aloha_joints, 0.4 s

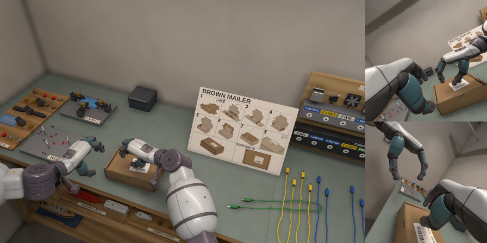R joints 76 25 -46 72 101 -46 -54, 892 14 113, 23 51 -83, 33 76 56, 31, tips 21 32 154, 30 83 154, 6 83 155. L joints 101 49 -90 115 11 -60 90, 808 108 172, 49 -15 -86, -87 0 -50, 66, tips 21 -15 153, 30 -101 155, 6 -101 155. Torso joints 473. Base. Camera 201 -334 1009, 72 14 -68, 22 -97 3
[1.755, 0.857, -1.570, 2.010, 0.196, -1.043, 1.577, 0.55, 0.021, -0.015, 0.153, 0.030, -0.101, 0.155, 0.006, -0.101, 0.155, 1.331, 0.440, -0.808, 1.263, 1.757, -0.803, -0.940, 0.26, 0.021, 0.032, 0.154, 0.030, 0.083, 0.154, 0.006, 0.083, 0.155, 0.473, 0.000, 0.000, 0.000]

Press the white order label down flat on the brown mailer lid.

[1.753, 0.857, -1.571, 2.009, 0.194, -1.042, 1.578, 0.55, 0.022, -0.016, 0.153, 0.030, -0.102, 0.155, 0.006, -0.101, 0.155, 1.332, 0.404, -0.807, 1.171, 1.796, -0.811, -1.028, 0.26, 0.021, 0.033, 0.153, 0.030, 0.083, 0.155, 0.006, 0.084, 0.155, 0.474, 0.000, 0.000, 0.000]
